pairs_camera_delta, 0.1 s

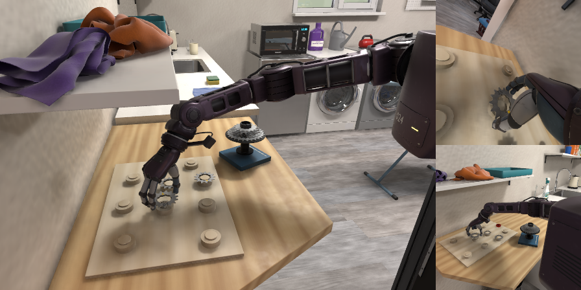R -127 121 683, -1 90 43, -65 32 -69, 61, tips 13 3 104, 20 77 105, 5 76 105, -8 35 51, -18 34 46. Base. Camera 1335, 0 -90 -44

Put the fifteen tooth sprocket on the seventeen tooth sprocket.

position x=+0 y=-14 z=-6 grip=-15 thumb thumb_x=+0 thumb_y=+5 thumb_z=+0 index index_x=+0 index_y=-2 index_z=+0 middle middle_x=+0 middle_y=-3 middle_z=+0 ring ring_x=+0 ring_y=+0 ring_z=+0 little little_x=+0 little_y=+0 little_z=+0 | base forward=+0 left=+0 turn_left=+0.0
